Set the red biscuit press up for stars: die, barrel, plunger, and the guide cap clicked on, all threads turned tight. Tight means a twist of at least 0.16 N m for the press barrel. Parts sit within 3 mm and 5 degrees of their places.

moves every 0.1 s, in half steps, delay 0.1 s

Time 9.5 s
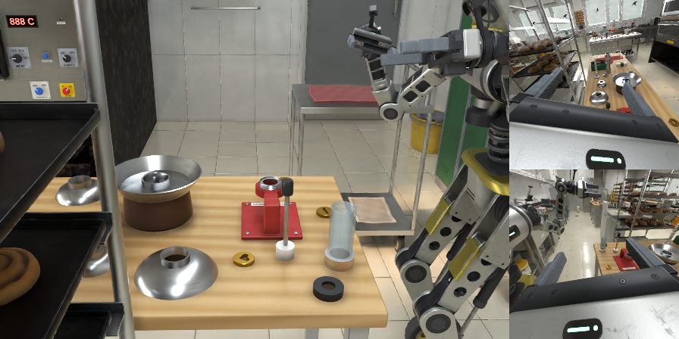C524 R581566594488507401404474510110e619626663 L558543467400507496499536593110e636605450

hold
L494516516502502496500
L486540542505506489496
L476560563506508484500
L473568576509510481497
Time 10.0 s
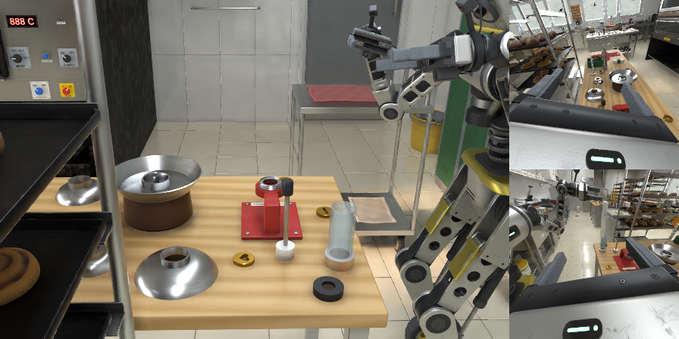C524 R581566594488507401404474510110e619626663 L556551475401514500504533594106e636606451

L472572578508512480500
L472574578508512480500
L474574577508510480500
L475572579507510478495
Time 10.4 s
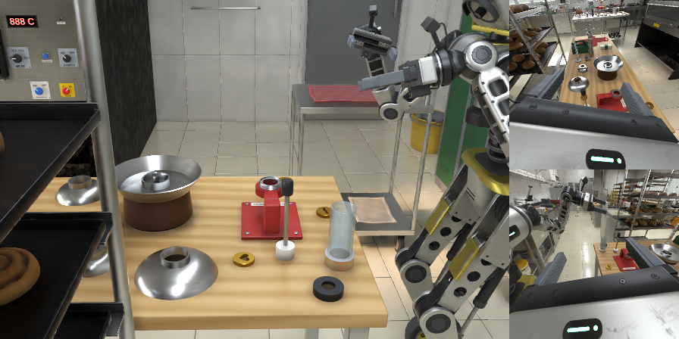C524 R581566594488507401404474510110e619626663 L550566491404528509516526595104e635604450

L475572579505510479500
L475574579505510479500
L473574580505510479500
L473574580504508478496
